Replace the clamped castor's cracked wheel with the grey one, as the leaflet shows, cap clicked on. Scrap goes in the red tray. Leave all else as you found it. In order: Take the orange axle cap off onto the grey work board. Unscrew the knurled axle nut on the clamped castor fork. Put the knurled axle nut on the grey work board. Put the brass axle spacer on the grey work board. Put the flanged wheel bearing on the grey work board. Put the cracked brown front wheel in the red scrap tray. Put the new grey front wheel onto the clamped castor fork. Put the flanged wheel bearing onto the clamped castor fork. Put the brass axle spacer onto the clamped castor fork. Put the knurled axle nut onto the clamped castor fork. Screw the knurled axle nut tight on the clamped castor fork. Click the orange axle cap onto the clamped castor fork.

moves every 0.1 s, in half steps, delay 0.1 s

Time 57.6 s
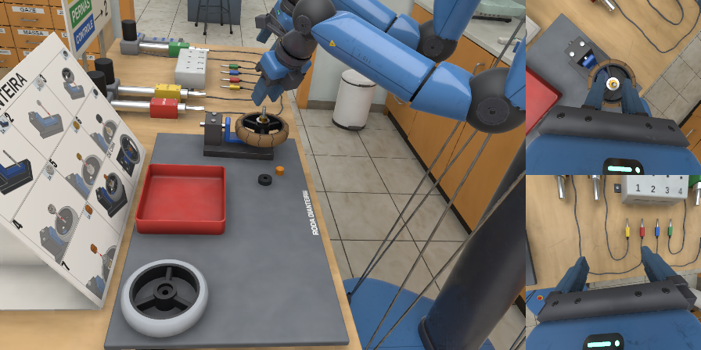C536 R512594528459589518481472594094e607563487 L512595460470586541580499560032e597557394

hold
hold
L500516500
L500532500
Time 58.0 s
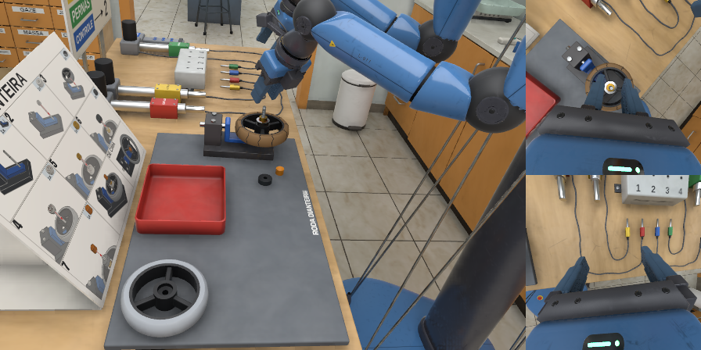C536 R512594528459589518481472594094e607563487 L512595461470586542581499559032e597557395

L500542500
L500542498
L502534498
L502522500
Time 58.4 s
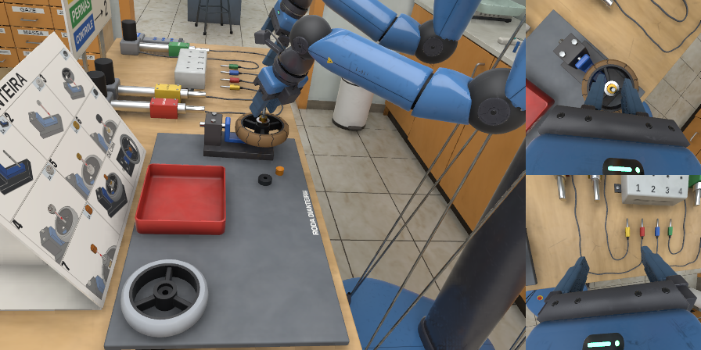C536 R512594528459589518481472594094e607563487 L512604461470586542581499559032e597557394

L502512500
hold
hold
L500498500500500500468
hold
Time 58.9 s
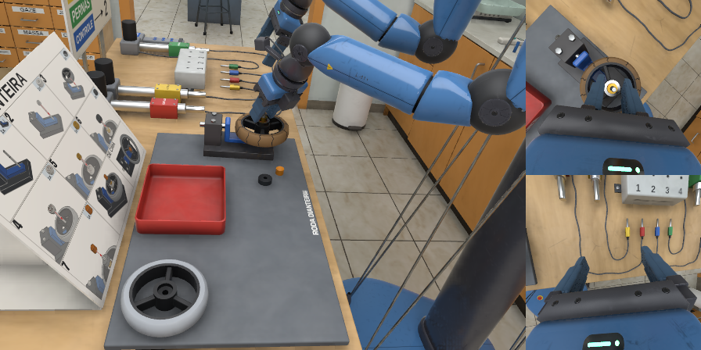C536 R512594528459589518481472594094e607563487 L512607461470586542581499559032e597557394

hold
L500500500
hold
hold
hold
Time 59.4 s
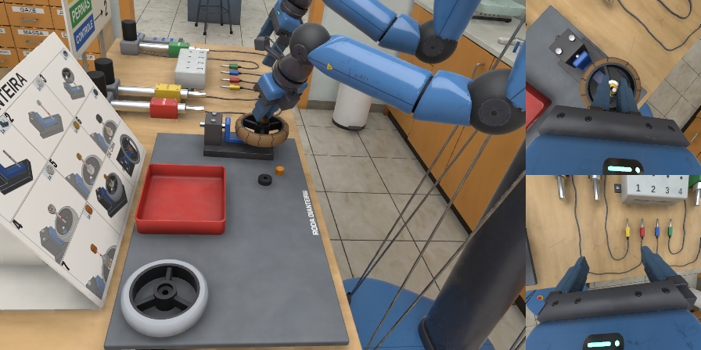C536 R512594528459589518481472594094e607563487 L512607461470586542581499559016e597557394

hold
L500482500
L500462500
L500446500
L503442495
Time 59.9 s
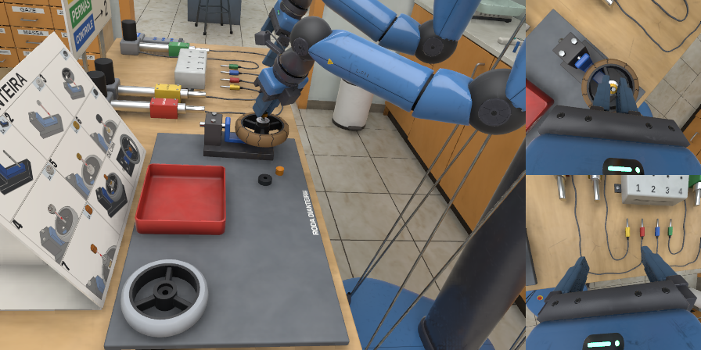C536 R512594528459589518481472594094e607563487 L512603461470586542581499559016e597557394

L518454471500498500500
L537470443500496500500
L549486424500496500500
L552500417500494500500
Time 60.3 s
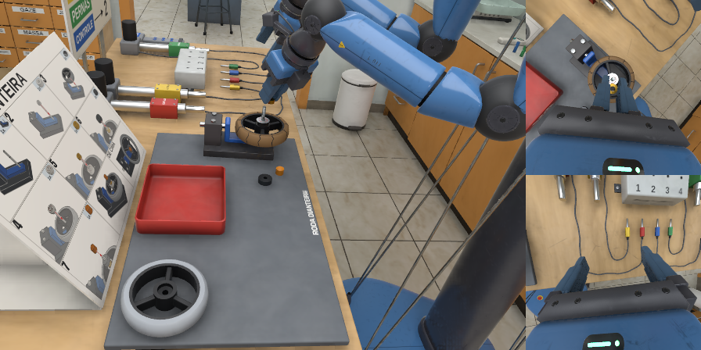C536 R512594528459589518481473594094e607563487 L516593455469586541580500560016e601559391

L549524422500494500500
L543548432500494500500
L534572448500494500500
L523586464
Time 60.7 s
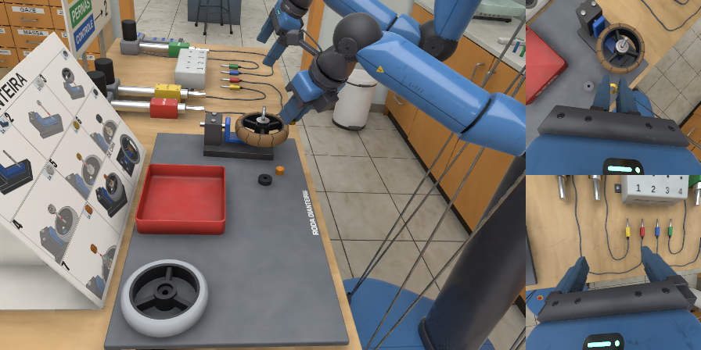C536 R512593527459589518481472594094e607563487 L527597438467585540577500564016e616563381

L514594479498496500500
L507592486498494500500
L505576493500494500500
L503556497
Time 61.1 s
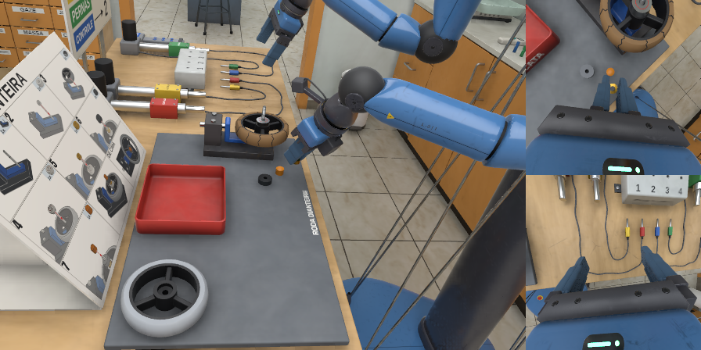C536 R512594528459589518481472594094e607563487 L530617433466586538575500566016e623564377

L502536498
L500522500500500500516
L500510500
hold
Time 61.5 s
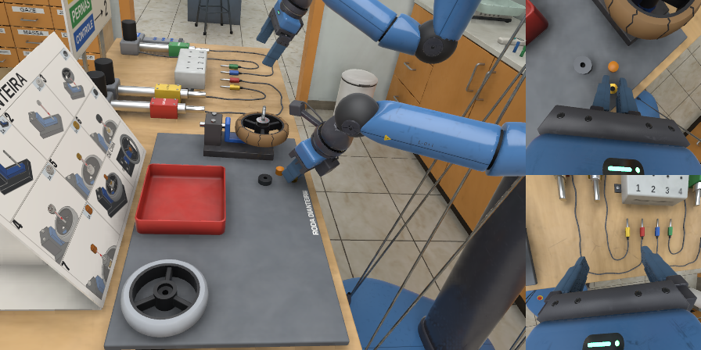C536 R512594528459589518481472594094e607563487 L530626432465586538574500567016e623564377

hold
hold
hold
L500490500
